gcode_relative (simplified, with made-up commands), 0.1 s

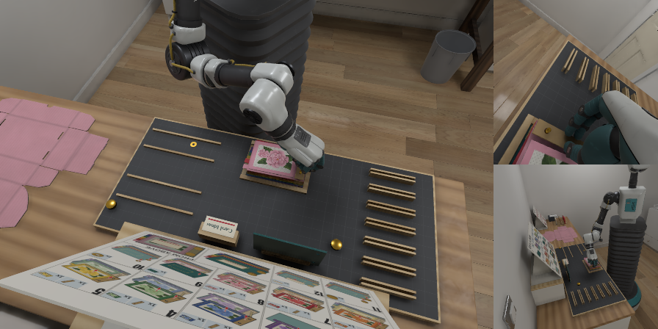R 433 -252 72, 0 2 -100, 90 44 1, 7, tips 15 35 124, 23 55 124, 6 59 125, -10 42 58, -21 41 53. Base. Camera 648 -627 725, -40 35 -85, 69 73 -3

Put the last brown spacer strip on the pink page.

G91 G1 X-0.2 Y0.2 Z-0.8 A0.0 B0.0 C0.0 S0.0
